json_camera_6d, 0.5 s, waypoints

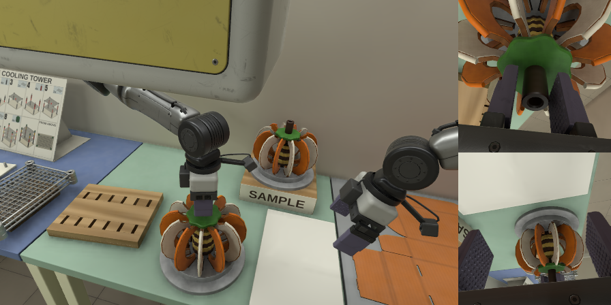R 223 143 526, -38 74 55, -26 49 -83, 94. L -57 113 593, -6 86 51, 9 52 -85, 33. Base. Camera 577, 6 -85 -52
{"right": {"position": [0.223, 0.143, 0.526], "rotation": [0.888, 0.461, -0.003, -0.257, 0.489, -0.834], "gripper": 0.094}, "left": {"position": [-0.057, 0.113, 0.593], "rotation": [0.994, 0.001, 0.108, 0.092, 0.517, -0.851], "gripper": 0.033}, "base": [0.000, 0.000, 0.000]}

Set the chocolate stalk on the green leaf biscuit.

{"right": {"position": [0.224, 0.143, 0.526], "rotation": [0.889, 0.457, 0.004, -0.249, 0.491, -0.835], "gripper": 0.094}, "left": {"position": [-0.084, 0.055, 0.570], "rotation": [0.995, 0.010, 0.095, 0.076, 0.520, -0.851], "gripper": 0.033}, "base": [0.000, 0.000, 0.000]}
